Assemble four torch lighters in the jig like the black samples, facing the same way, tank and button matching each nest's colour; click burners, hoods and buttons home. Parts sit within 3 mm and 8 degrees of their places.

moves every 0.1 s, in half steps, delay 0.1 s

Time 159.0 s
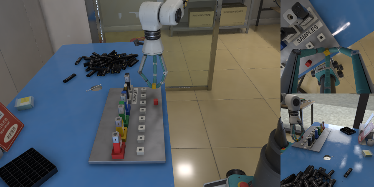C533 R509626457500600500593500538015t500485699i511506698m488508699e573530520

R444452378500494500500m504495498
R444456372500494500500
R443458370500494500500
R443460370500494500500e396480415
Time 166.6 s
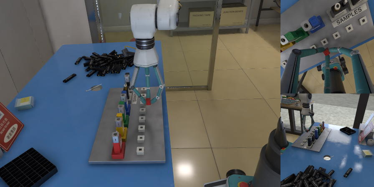C533 R502621421500600500588500548015t500485699i510506698m488508699e542527500

R443458382e425484402
R443458382e434482403
R442460383
R442460383
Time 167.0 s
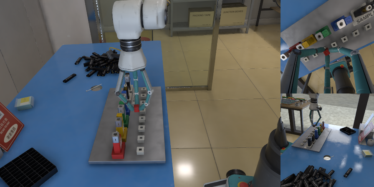C533 R492614402501600500588499548015t500484699i510506698m488507699e529523484

R442464385499500503500
R452476399
R461492418
R475504445
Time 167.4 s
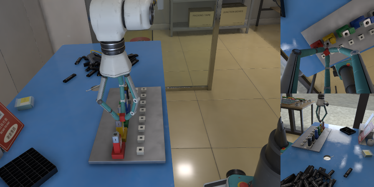C533 R482608384500600500588500548015t500484699i510506698m488507699e520522466

R487506471
hold
hold
Rm503495499
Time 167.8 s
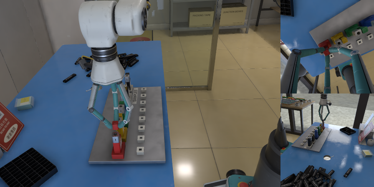C533 R479609377500600500588500548015t500484699i510506698m488507699e518523460

hold
R501500497500502500500
R501502497e499498496
R504508499500504500500
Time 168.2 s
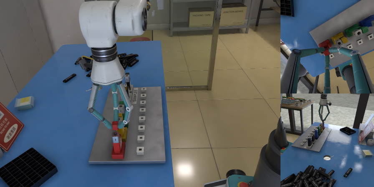C533 R479609377500600500588500548015t500484699i510506698m487507700e518523460

R504514499
R504520499
R502526499
R501528497
